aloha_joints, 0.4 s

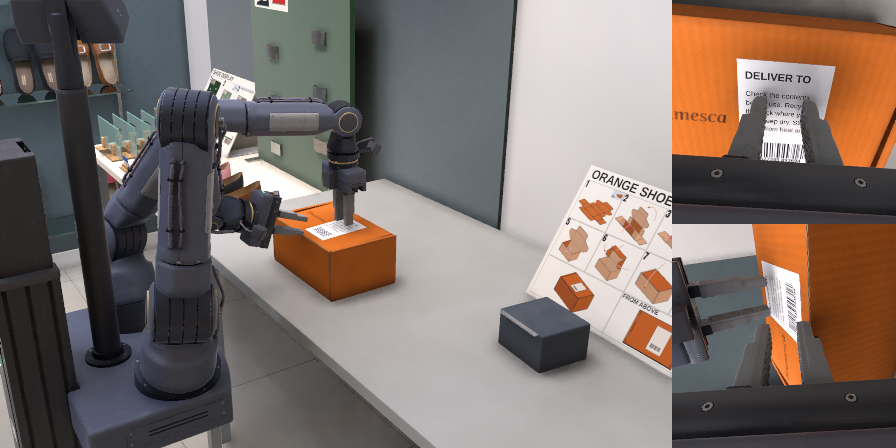R joints -71 20 -14 136 76 -58 45, 398 -20 142, 94 1 -35, -35 0 -94, 20. L joints -57 53 -52 62 21 85 14, 511 -21 135, 0 0 -100, 0 -100 0, 27. Torso joints 346. Base. Camera -317 -1330 738, 49 79 -37, 85 -53 -1
[-0.996, 0.933, -0.915, 1.087, 0.360, 1.490, 0.247, 0.25, -1.231, 0.346, -0.242, 2.378, 1.319, -1.014, 0.790, 0.18, 0.346, 0.000, 0.000, 0.000]

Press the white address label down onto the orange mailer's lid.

[-1.061, 0.907, -0.937, 1.212, 0.363, 1.421, 0.241, 0.25, -1.268, 0.108, -0.227, 2.461, 1.454, -1.042, 0.585, 0.29, 0.346, 0.000, 0.000, 0.000]
